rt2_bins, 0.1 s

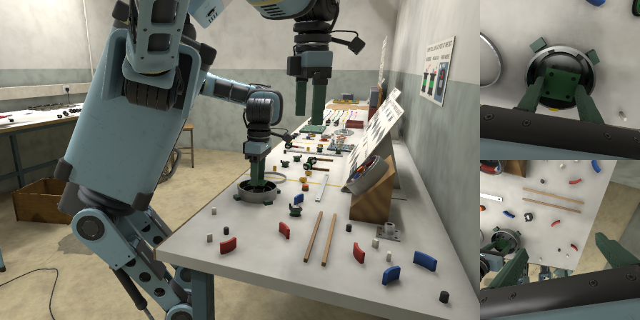R 382 -321 291, 0 0 -100, 0 -100 0, 110. L 319 -49 55, -1 0 -100, -45 -90 1, 51. Base. Camera 189 -965 385, 8 96 -28, 100 -8 0

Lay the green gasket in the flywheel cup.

0 128 128 128 128 128 128 0 128 128 122 128 128 128 186 128 128 128
